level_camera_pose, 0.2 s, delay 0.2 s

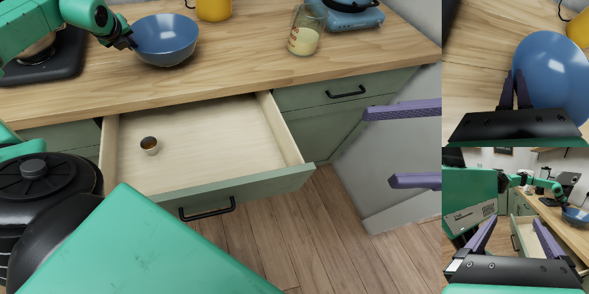R 192 207 136, -98 18 4, 4 0 100, 80. L -272 391 621, 0 74 67, 88 -33 35, 6. Camera 1365, 0 84 54, 100 0 0
R548552284402518504504500600080 L432598405500574567588467535006

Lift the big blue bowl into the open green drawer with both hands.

R546553292404519519521508597075 L436598405505574567590467529000
